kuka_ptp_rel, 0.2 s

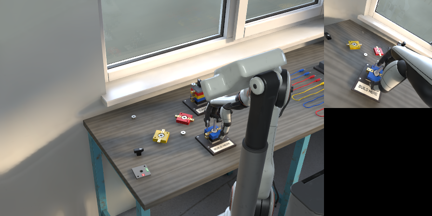R joints 41 8 122 44 46 -92, 520 -212 61, 2 19 -98, 100 2 2, 45, tips 21 21 177, 21 112 178, 9 62 105, -14 57 93, -30 56 84. Torso joints 348. Base. Camera -514 642 1128, 70 -41 -59, -50 -86 0

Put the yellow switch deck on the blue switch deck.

PTP_REL {A1 -0.02, A2 -1.36, A3 -0.92, A4 -2.60, A5 1.55, A6 2.42}
GRIP(45.0)
